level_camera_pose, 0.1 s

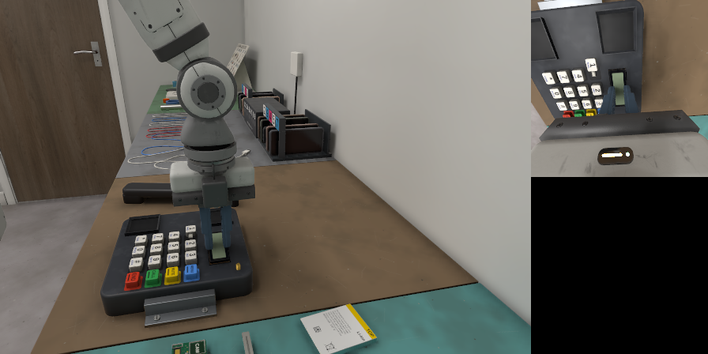R -73 287 426, 0 100 0, 98 -1 21, 15. Base. Camera 339, 0 40 92, 100 0 0
R482572357500600500598499521015 B500500500

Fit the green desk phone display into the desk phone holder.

R482574356
